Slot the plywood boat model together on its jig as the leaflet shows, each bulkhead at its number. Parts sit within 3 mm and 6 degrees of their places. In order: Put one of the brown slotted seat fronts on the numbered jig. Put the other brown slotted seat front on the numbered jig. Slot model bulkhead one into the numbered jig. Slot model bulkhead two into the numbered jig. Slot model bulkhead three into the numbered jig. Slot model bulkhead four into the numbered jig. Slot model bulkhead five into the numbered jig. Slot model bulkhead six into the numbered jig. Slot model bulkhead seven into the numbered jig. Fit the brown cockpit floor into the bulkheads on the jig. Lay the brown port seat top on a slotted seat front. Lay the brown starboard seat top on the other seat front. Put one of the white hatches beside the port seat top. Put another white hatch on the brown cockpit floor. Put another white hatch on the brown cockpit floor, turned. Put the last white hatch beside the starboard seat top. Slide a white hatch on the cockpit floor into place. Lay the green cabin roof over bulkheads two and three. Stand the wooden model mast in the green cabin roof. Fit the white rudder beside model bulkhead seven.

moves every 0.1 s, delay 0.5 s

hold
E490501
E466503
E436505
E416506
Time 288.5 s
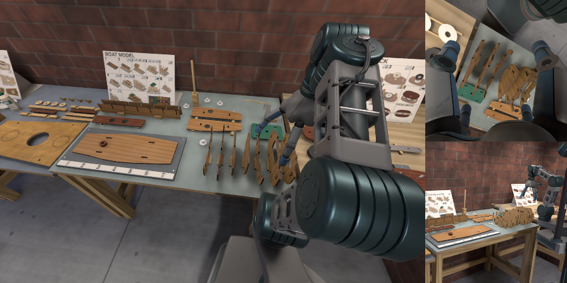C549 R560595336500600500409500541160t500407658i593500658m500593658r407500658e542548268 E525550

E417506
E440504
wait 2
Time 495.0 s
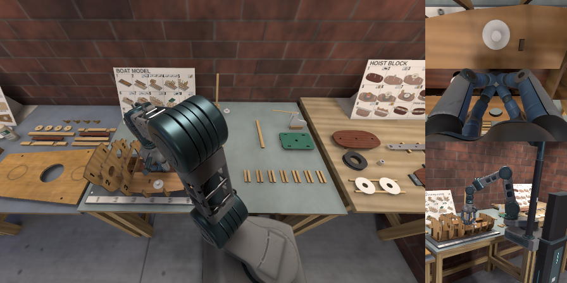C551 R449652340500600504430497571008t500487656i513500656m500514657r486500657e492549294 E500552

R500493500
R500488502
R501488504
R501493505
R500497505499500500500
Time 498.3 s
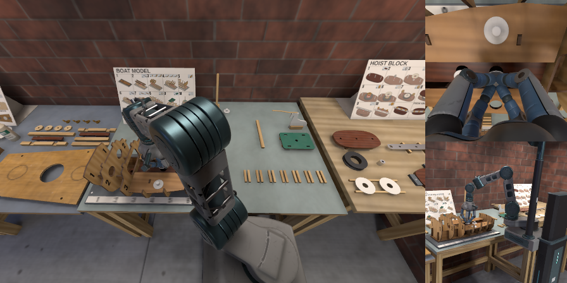C551 R449647342500600504430497571008t500486656i513500656m500514657r486500657e493548293 E500552

R500503496i489498494r513498493
R500506493501500500500i489498494r513498493
R500507494i489498494m501488494r513498493
R500507498i489498494r513498493
R500507500i489498494r513498493
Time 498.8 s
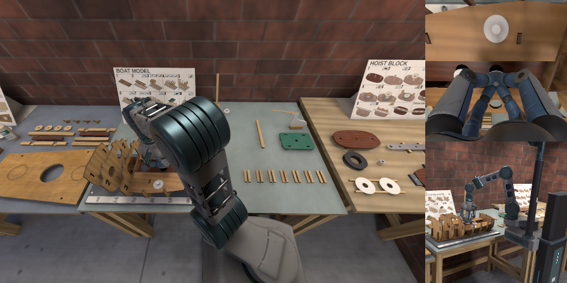C551 R449647342500600504430497571009t500486657i513500657m500514656r486500657e493548293 E500552

R500506500i489498494m501488494r513498493
R500505500i489498494m501488494r513498493
R501506500t500506497i488498493m501487493r514498492
Rt500507497i486498493m501485492r516498491
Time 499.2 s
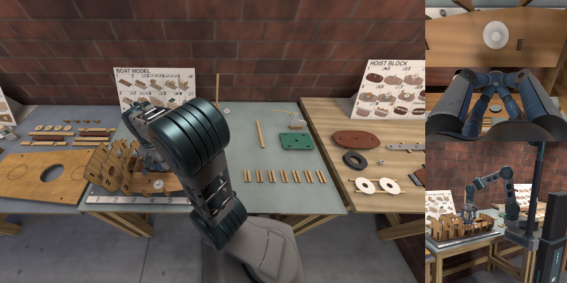C551 R449650340500600505430496571009t500486657i513500657m500514657r486500657e493548292 E500552

Rt500508497i485498492m501483491r518498490
Rt500508496i484498491m501483490r518498489
Ri484498491m501483490r518498489
Ri484498491m501483490r518498489
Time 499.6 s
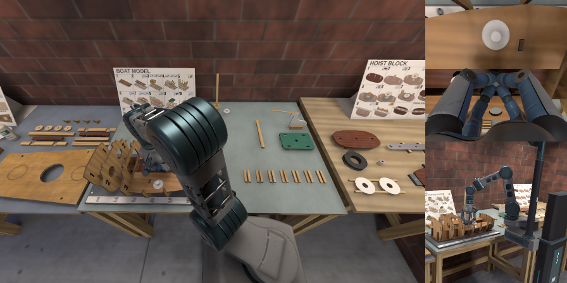C551 R449651340500600505430496571008t500487656i513500656m500514657r486500657e492549293 E500552

R500502500i484498491m501483490r518498490
R500495500i484498491m501483490r518498490
R500490501i484498491m501483490r518498490
R501487503t500506497i487498493m501486492r515498492
R501490505t500505498i489498494m501489494r513498493
R500495505i489498494m501489494r513498493
R499498503i489498494m501489494r513498493
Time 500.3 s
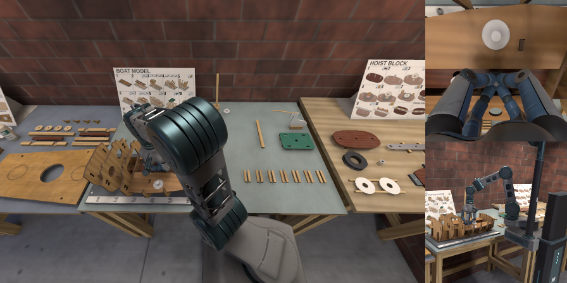C551 R449651340500600505430497571008t500487656i513500656m500514656r486500657e493548292 E500552

R500500501i489498494m501489494r513498493
Ri489498494m501489494r513498493
Ri489498494m501489494r513498493
Ri489498494m501489494r513498493
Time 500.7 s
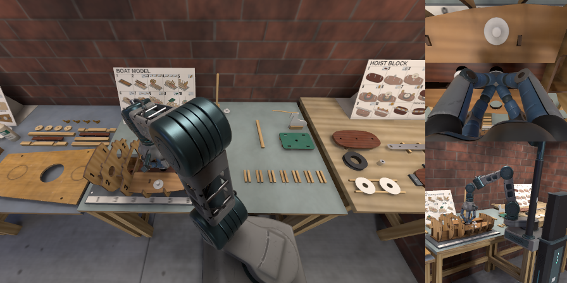C551 R449647341500600505430496571009t500486657i513500656m500514657r486500657e494548292 E500552

Ri489498494m501489494r513498493
R500503496501500500500i489498494m501489494r513498493
R500507493i489498494m501489494r513498493
R500508494501500500500i489498494m501489494r513498493
R500507498i489498494m501489494r513498493
R500507500i489498494m501489494r513498493
R500506500t500506497i489498494m501489494r513498493
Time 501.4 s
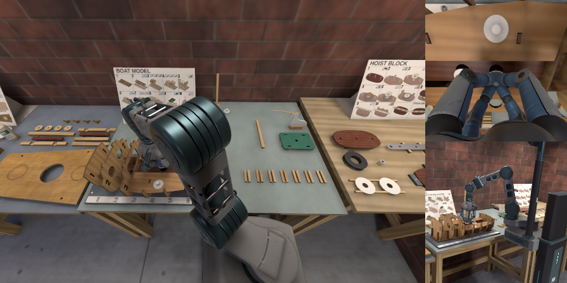C551 R449647342500600505430496571009t500486657i513500656m500514657r486500657e494548292 E500552

R500506500i489498494m501489494r513498493
R501505500i489498494m501489494r513498493
Rt500507497i487497493m501487493r515497492
Rt500508496i486497492m501485492r516497491
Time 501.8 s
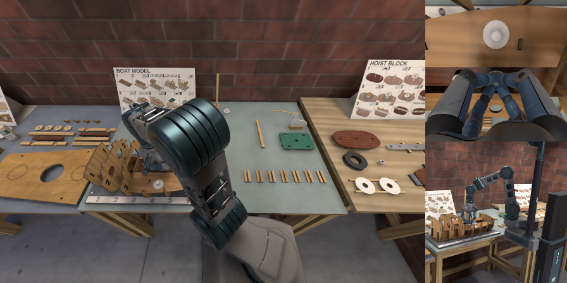C551 R449650340500600506430496571009t500486657i513500656m500514657r486500657e493548292 E500552

Ri484497491m501483490r518497489
Rt500509496i484497492m501483491r518497490
Ri484497491m501483491r518497490
R500500500500500500500i484497491m501484491r518497490
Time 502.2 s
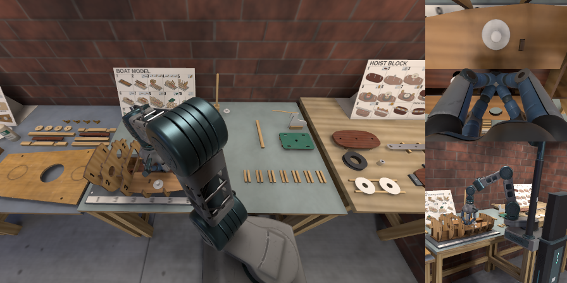C551 R449652340500600507430495571008t500487656i513500656m500514656r486500657e492548292 E500552

Ri484497491m501484491r518497490
Ri484497491m501484491r518497490
Rt500509495i484497491m501484491r518497490
R500500500i484497491m501484491r518497490
Ri484497491m501484491r518497490
Ri484497491m501484491r518497490
Ri484497491m501484491r518497490
Rt500506497i489498494m501488494r513498493
Rt500502499i497499498m500497498r504499498
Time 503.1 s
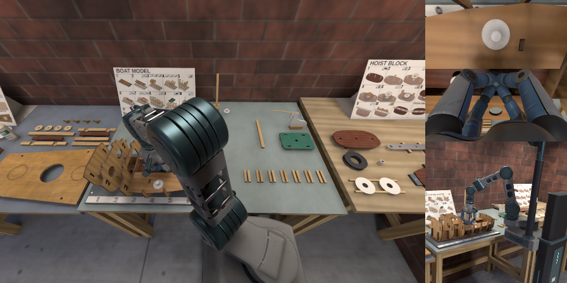C551 R449651340500600507430495571008t500487656i513500656m500514656r486500657e493548292 E500552

Rt500499500i501500500m500501500r499500500
Rt500497500i503500500m500503500r497500500
Rt500496500i504500500m500504500r496500500
hold
Rm500502500
Rt500498500
R500498500
R500491500
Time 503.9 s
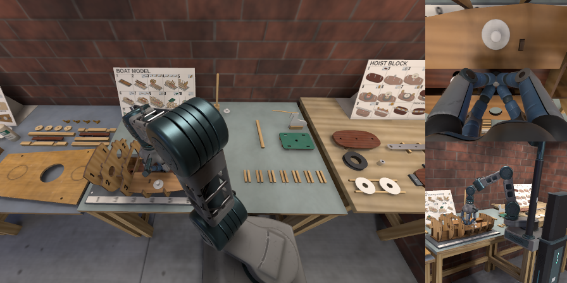C551 R449651340500600507430495571013t500485657i515500656m500516657r484500657e493548292 E500552

R502484501i501500500r499500500
R508480508500499500500t500499501i502500501m500501501
R514480517
R521482526500498499500t500499501m500502501r499500500
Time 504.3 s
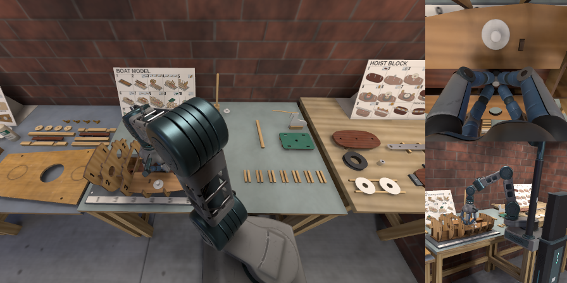C551 R449651340500600507430495571017t500482656i518500656m500518657r481500657e493548292 E500552

R525484531501498499500m500501500
R530485535501497500500i501500500
R533485538501497500500
R535486539501497500500
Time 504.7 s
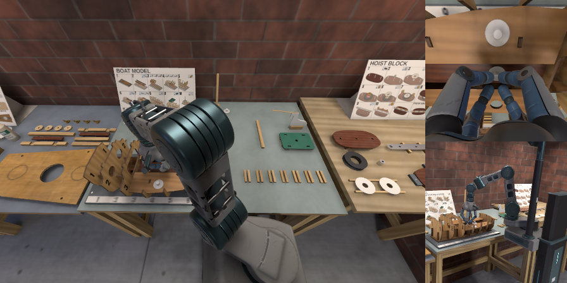C551 R451645342500600507429495570019t500481657i519500657m500519657r481500657e497547291 E500552

R535488540502497500500
R535490540502497499500
R536493540502497499500
R536498540502497499500
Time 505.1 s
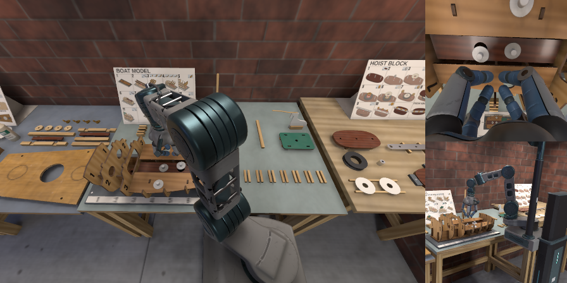C551 R462638355500600508427495568021t500480657i520500657m500520657r480500657e502547296 E500552

R536501541502497500500
R536504541502497500500
R536506540502496499500
R535508539502496499500
